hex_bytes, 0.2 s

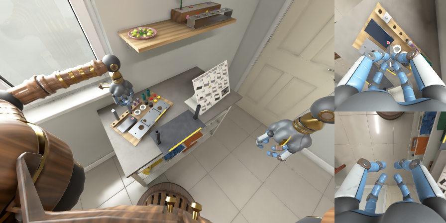R 481 561 222, 0 100 0, 19 0 98, 38, tips 0 -29 179, 28 0 179, 0 29 178, -28 0 179. L -272 607 548, -1 100 1, -79 -1 61, 14, tips 0 17 176, 16 0 176, 0 -17 176, -17 0 176. Base. Camera 810, 0 79 61, 100 0 0

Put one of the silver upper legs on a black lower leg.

7FC7FD800800800800CE18008008008008008008008008008008008008345E77038078008A1FF9800800800800800800800800800800800800800800800
